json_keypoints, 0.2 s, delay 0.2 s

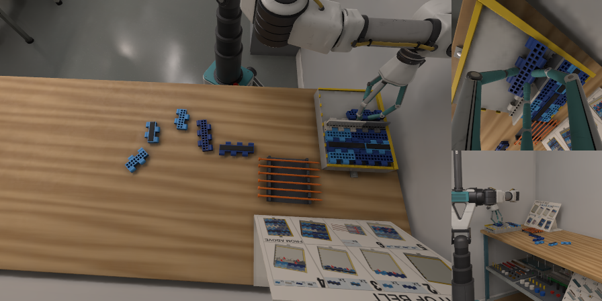R 711 -259 64, 13 -22 -97, 49 -83 26, 25, tips 0 -25 200, 14 9 199, -14 9 200. Base. Camera 511 -807 682, -19 28 -94, 84 54 0
{"arm": {"points": [694.7, -231.6, 179.8, 699.5, -239.8, 58.0, 721.6, -277.5, 69.8], "thumb": [0.0, -24.5, 199.7], "index": [13.8, 8.7, 199.0], "middle": [-13.8, 8.7, 199.8]}, "base": [0.0, 0.0, 0.000]}

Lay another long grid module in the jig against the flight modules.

{"arm": {"points": [694.2, -231.5, 179.0, 697.9, -237.8, 56.7, 722.1, -279.1, 69.6], "thumb": [0.0, -26.5, 199.7], "index": [15.8, 9.7, 199.0], "middle": [-15.8, 9.7, 199.8]}, "base": [0.0, -0.1, 0.000]}
